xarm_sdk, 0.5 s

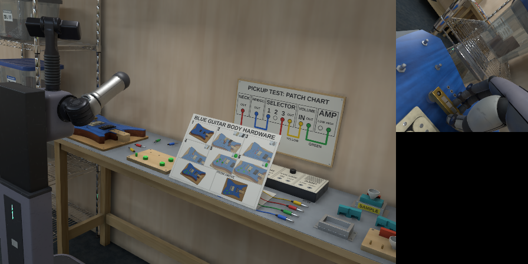R 443 218 81, 0 4 -100, -1 100 4, 10, tips 13 28 105, 19 51 105, 4 50 105, -9 37 47. Base. Camera -936 -1417 655, 80 52 -28, 56 -82 8
arm.set_servo_cartesian([442.6, 217.9, 81.5, 177.8, 0.2, -179.7])
arm.set_gripper_position(105)
arm.move_thumb(12.5, 28.1, 104.6)
arm.move_index(19.3, 50.9, 104.7)
arm.move_middle(4.4, 50.3, 105.3)
arm.move_ring(-8.5, 36.6, 46.9)
base.move(0.0, 0.0, 0.0)

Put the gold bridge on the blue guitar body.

arm.set_servo_cartesian([442.6, 217.3, 74.7, 177.8, 0.1, -179.7])
arm.set_gripper_position(0)
arm.move_thumb(14.2, 45.0, 98.6)
arm.move_index(18.3, 43.3, 102.0)
arm.move_middle(4.3, 40.9, 101.3)
arm.move_ring(-8.5, 36.7, 46.9)
